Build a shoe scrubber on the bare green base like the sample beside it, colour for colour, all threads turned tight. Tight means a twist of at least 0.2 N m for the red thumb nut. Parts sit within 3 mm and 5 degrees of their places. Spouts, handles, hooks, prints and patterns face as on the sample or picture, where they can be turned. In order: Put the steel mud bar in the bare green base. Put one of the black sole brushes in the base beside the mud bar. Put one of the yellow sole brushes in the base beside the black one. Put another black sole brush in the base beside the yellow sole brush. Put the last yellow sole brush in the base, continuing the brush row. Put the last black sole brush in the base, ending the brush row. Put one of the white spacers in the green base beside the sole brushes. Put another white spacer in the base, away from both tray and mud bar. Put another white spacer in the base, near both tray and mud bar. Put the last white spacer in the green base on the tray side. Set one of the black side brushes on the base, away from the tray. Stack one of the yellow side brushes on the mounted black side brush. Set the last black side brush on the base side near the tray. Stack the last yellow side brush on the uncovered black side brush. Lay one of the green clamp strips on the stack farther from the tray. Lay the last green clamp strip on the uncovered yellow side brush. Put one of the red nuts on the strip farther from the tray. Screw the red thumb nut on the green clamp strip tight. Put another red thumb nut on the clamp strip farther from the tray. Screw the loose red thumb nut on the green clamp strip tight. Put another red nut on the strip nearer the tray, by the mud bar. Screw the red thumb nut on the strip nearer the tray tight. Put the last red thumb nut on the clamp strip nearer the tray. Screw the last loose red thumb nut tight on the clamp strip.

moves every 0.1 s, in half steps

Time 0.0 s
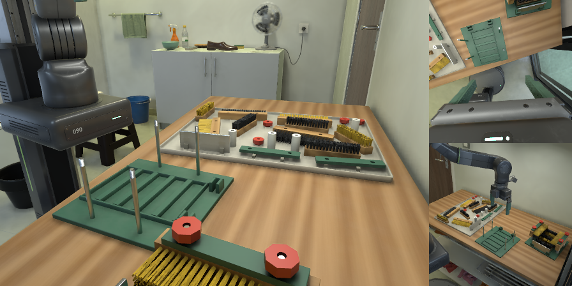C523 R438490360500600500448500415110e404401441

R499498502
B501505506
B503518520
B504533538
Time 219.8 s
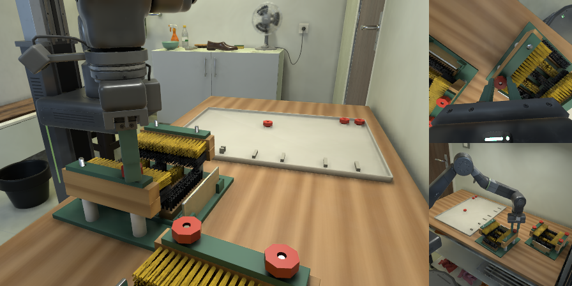C523 R468545340500600500476500597027e447437416

R499496502500602500500
R499496502500602500500
R499496502500604500500
R499496502500596500500
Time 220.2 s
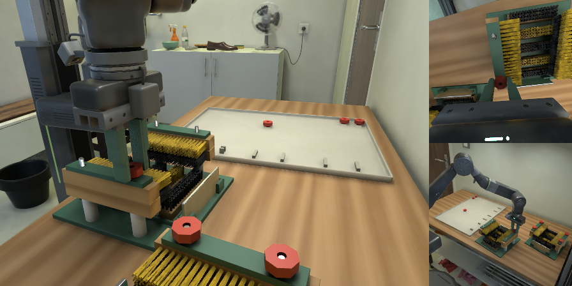C523 R468545340500600500552500585027e447437416

R499496502500558500500
R499496502500520500500
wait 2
R499496502500500500511
hold
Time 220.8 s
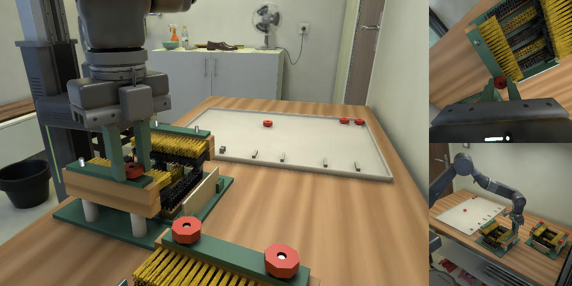C523 R468545340500600500573500569027e447437416

hold
hold
hold
hold
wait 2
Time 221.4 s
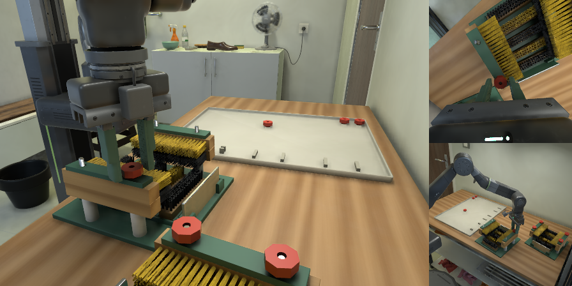C523 R468545340500600500572500569038e447437416

R498498504498456499500
R498498504498412499500
R499498502500398500500
R499500502500398500500
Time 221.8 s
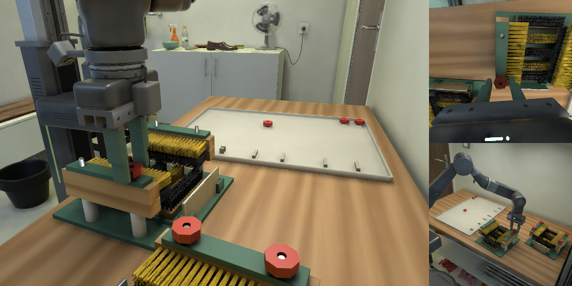C523 R468545340500600500519500598038e447437416

R499500502500398500500
R498498504500398500500
R498498504500398500500
R499498502500398500500
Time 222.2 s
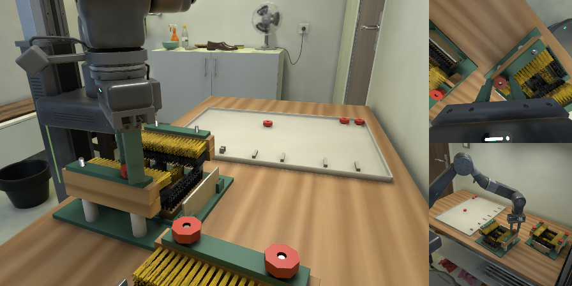C523 R468545340500600500444500583038e447437416

R499498502500398500500
R499498502500396500500
R499496502500396500500
R499496502500398500500
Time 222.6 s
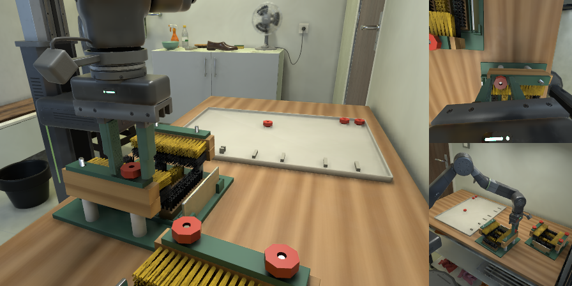C523 R468545340500600500402500519038e447437416

R499498502500398500500
R499498502498398499500
R498498504498398499500
R496498503500398500500
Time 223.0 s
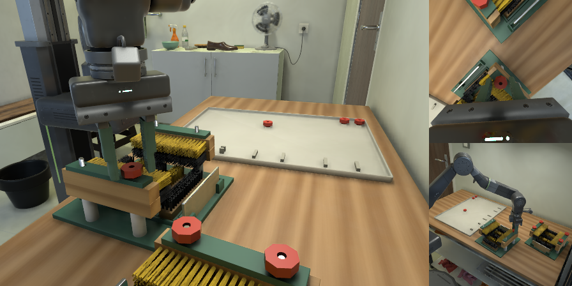C523 R468545340500600500417500444038e447437416

R497498501500396500500
R499498502500396500500
R499498502499398502500
R499498502499398502500
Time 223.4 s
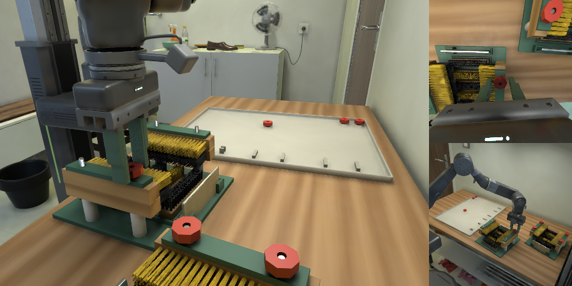C523 R468545340500600500481500402038e447437416

R499498502500398500500
R498498504500398500500
R498498504498398499500
R499498502498396499500
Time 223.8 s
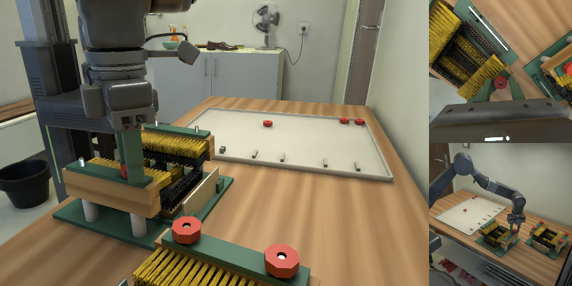C523 R468545340500600500556500417038e447437416

R499498502500396500500
R499498502500398500500
R499498502500398500500
R499498502500404500500
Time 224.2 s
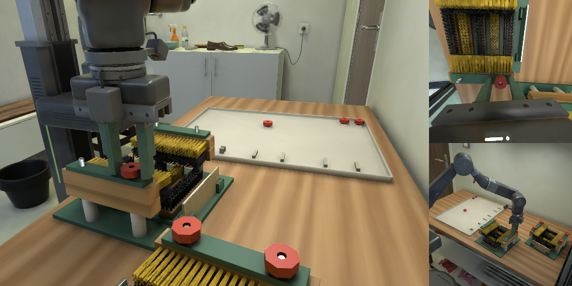C523 R468545340500600500598500480038e447437416

R499498502500440500500
hold
hold
R498498504500500500478
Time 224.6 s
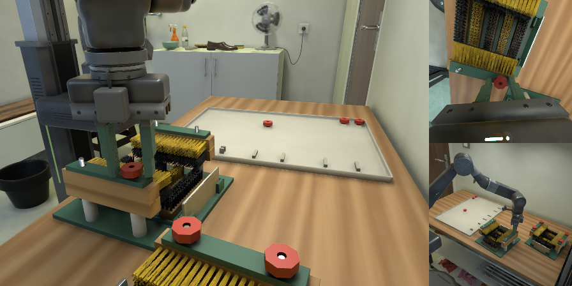C523 R468545340500600500600500498038e447437416

hold
hold
hold
hold
hold
